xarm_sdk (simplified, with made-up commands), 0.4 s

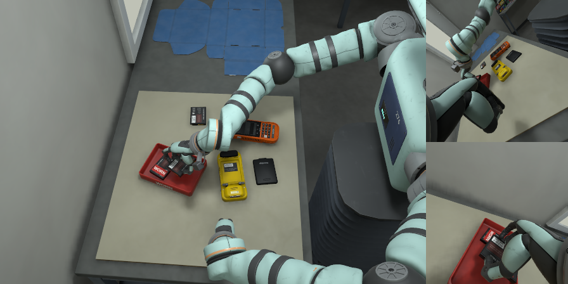R 632 41 67, 16 23 -96, 87 -50 3, 28, tips 15 13 93, 12 70 93, 5 37 53. L 480 272 120, 0 1 -100, -18 98 1, 0, tips 18 -37 68, 15 -40 104, 5 -37 62. Base. Camera 465 593 981, 7 -58 -81, -100 -7 -3
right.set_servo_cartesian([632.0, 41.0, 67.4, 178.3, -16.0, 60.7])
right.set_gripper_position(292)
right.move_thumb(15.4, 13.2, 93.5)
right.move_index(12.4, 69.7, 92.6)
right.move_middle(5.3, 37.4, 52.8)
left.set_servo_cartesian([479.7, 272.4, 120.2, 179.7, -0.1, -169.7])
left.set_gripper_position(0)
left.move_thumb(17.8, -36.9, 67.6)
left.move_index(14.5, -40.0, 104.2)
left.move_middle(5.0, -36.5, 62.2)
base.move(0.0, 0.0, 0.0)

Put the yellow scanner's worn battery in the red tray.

right.set_servo_cartesian([632.5, 42.0, 53.7, 178.9, -16.1, 60.6])
right.set_gripper_position(134)
right.move_thumb(13.6, 41.2, 77.5)
right.move_index(18.6, 39.1, 76.4)
right.move_middle(5.3, 37.4, 52.7)
left.set_servo_cartesian([479.4, 272.2, 120.2, 179.7, -0.1, -169.7])
left.move_thumb(17.5, -36.9, 67.6)
left.move_index(14.2, -40.7, 104.6)
base.move(0.2, -0.1, 0.0)
